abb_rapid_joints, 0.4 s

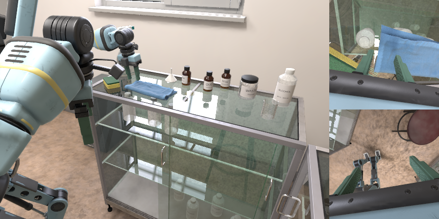R joints 158 65 -87 116 -56 115 -120, 360 -319 1148, 0 1 -100, 0 -100 -1, 110. L joints 131 50 -87 94 94 -94 85, 566 287 1009, 14 -3 -99, 64 -76 11, 47. Torso joints 373. Camera 406 -809 1453, 25 83 -50, 96 -28 0
T_ROB_R: MoveAbsJ [158.2,64.9,-87.0,116.1,-55.9,115.0,-120.4], vmax, fine, tool0;
T_ROB_R: g_MoveTo 110.0;
T_ROB_L: MoveAbsJ [131.0,49.6,-87.3,94.0,93.5,-93.9,85.1], vmax, fine, tool0;
T_ROB_L: g_MoveTo 47.3;
Set_torso [372.9];

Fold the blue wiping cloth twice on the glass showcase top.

T_ROB_R: MoveAbsJ [158.2,64.8,-87.0,116.0,-55.9,115.0,-120.4], vmax, fine, tool0;
T_ROB_L: MoveAbsJ [127.1,51.7,-87.6,96.3,91.3,-89.7,85.9], vmax, fine, tool0;
T_ROB_L: g_MoveTo 41.3;
